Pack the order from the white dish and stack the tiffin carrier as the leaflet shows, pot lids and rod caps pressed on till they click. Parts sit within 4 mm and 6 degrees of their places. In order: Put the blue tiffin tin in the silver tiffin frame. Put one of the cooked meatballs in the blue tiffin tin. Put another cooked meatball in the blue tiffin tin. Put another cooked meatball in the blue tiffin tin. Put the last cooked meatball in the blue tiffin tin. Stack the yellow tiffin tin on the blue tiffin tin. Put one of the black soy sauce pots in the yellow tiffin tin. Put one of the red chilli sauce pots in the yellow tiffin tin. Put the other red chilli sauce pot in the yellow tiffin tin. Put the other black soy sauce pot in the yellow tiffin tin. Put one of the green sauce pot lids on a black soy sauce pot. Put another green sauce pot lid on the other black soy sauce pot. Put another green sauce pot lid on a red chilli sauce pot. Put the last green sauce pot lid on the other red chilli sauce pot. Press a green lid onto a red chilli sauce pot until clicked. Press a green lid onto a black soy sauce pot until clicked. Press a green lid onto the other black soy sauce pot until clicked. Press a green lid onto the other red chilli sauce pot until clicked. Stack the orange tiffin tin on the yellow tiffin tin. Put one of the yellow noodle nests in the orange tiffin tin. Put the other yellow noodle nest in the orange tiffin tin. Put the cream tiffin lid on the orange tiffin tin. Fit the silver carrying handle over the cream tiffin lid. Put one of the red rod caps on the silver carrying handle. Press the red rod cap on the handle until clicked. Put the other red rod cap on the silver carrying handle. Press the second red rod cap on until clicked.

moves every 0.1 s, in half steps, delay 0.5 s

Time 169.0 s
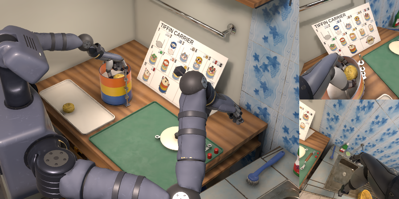C538 R546734514500600500588500547096t515488623i521606624m504606625r487607622l472604602e515728433 L461800662521594473416502445029t515483624i515424625m506455562r490457556l478458551e359736633

Lt500503500i500497500
Lt500504500i500497500
Lm500500501
Lm500501505r500501502l500500503
L500496500m500502507r500502506l501502505
L498466500500496502500i501499500m500502507r500501504l501502506
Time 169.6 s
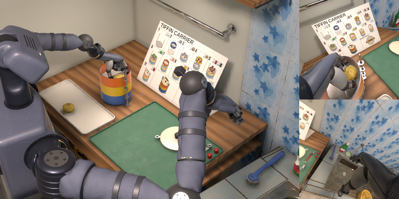C538 R546734514500600500588500547096t515488623i521606624m504606625r487607622l472604602e515728433 L461800662521594473416503445032t515485624i514421625m506455562r490457556l478458551e359736633

L494432498502492504500m500500506r500501506l500501503
L468428492504484508500m500499504r500501505l500500502
L435444485507474514500t500499500m500499503r500502503l500500502
L411468478509468516500r500500502
